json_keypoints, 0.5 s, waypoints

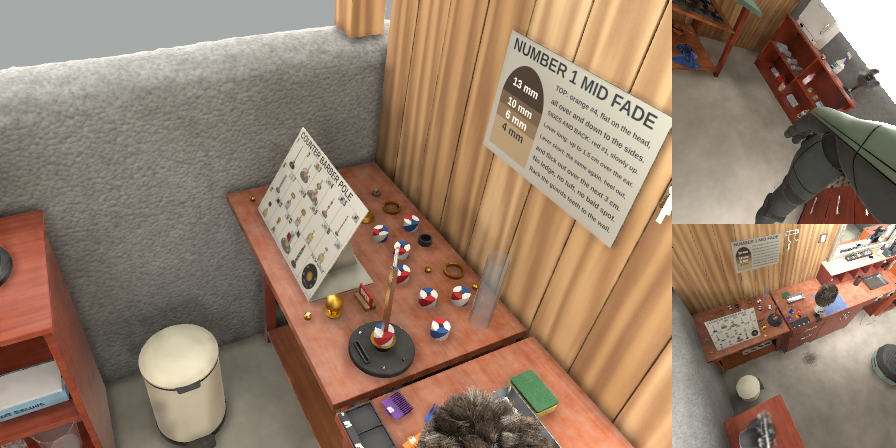R 459 142 863, 13 -9 -99, 59 80 0, 115, tips 19 -13 148, 27 125 149, 5 126 150, -16 126 145. Base. Camera 929 -14 1836, 77 4 -64, 9 -99 5
{"arm": {"points": [444.1, 153.4, 981.4, 419.3, 87.9, 862.8, 499.6, 196.6, 863.0], "thumb": [19.4, -12.8, 147.5], "index": [27.3, 125.1, 149.1], "middle": [5.1, 125.7, 149.9], "ring": [-16.2, 126.2, 145.4]}, "base": [0.0, 0.0, 0.000]}

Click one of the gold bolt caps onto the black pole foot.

{"arm": {"points": [444.3, 154.5, 981.3, 419.4, 88.9, 862.7, 499.7, 197.7, 862.8], "thumb": [19.3, -12.8, 147.6], "ring": [-16.3, 126.1, 145.5]}, "base": [97.4, 5.8, 0.122]}
